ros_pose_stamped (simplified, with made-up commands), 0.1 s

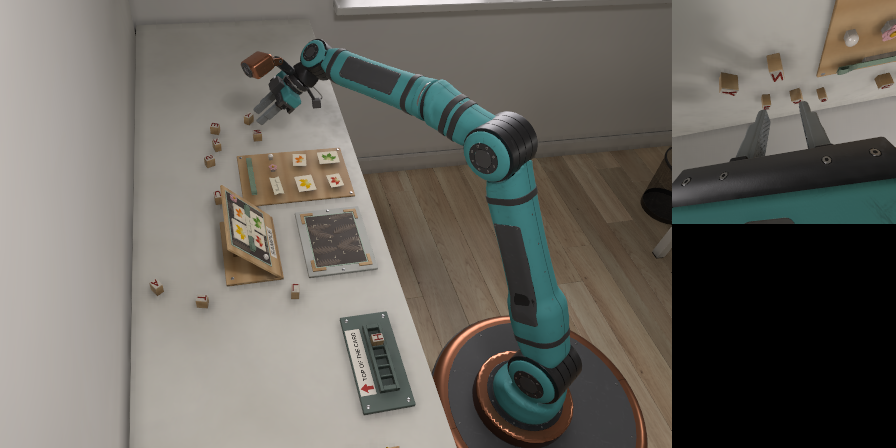R 830 -556 907, 68 21 -70, -30 96 0, 38. Base. Camera 656 699 1907, -4 -66 -75, -100 -4 8
pose: {position: {x: 0.8295, y: -0.5563, z: 0.9073}, orientation: {x: -0.138, y: 0.911, z: 0.058, w: 0.384}}
gripper: {position: 0.0378}
base: {forward: 0.0000, left: 0.0000, turn_left: 0.000}

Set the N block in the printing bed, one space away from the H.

pose: {position: {x: 0.8299, y: -0.5559, z: 0.9064}, orientation: {x: -0.138, y: 0.911, z: 0.059, w: 0.384}}
base: {forward: 0.0000, left: -0.0002, turn_left: 0.000}
